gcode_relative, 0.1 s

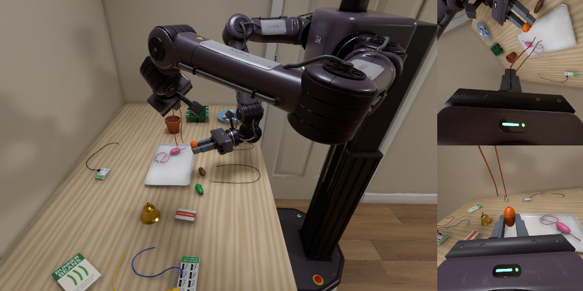R 494 99 925, 93 34 -16, 33 -94 -11, 22. L 541 137 1104, 4 -74 -67, 64 54 -55, 1. Base. Camera 400 776 1404, 2 -83 -56, -100 -4 3

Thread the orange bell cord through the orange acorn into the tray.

T1 G91 G1 X-0.1 Y2.6 Z0.8 A-1.2 B-1.5 C0.3 S0.0
T2 G91 G1 X2.2 Y-2.5 Z0.6 A-0.4 B1.0 C1.0 S0.4
